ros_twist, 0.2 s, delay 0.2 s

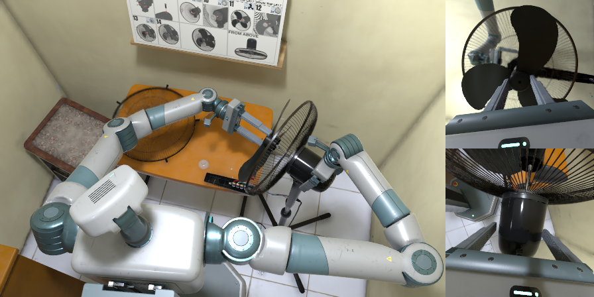R 379 -477 983, 12 16 -98, 83 -56 1, 128. L 497 -306 991, -55 -84 -3, -23 18 -95, 58. Base. Camera -163 -246 2259, 43 6 -90, 8 -100 -3

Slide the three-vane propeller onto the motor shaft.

right_twist: {linear: {x: -0.003, y: -0.003, z: -0.001}, angular: {x: 0.00, y: 0.00, z: 0.00}}
right_gripper: {position: 0.098}
left_twist: {linear: {x: 0.000, y: 0.000, z: 0.000}, angular: {x: 0.00, y: 0.00, z: 0.00}}
left_gripper: {position: 0.048}
cmd_vel: {linear: {x: 0.000, y: 0.000}, angular: {z: 0.00}}
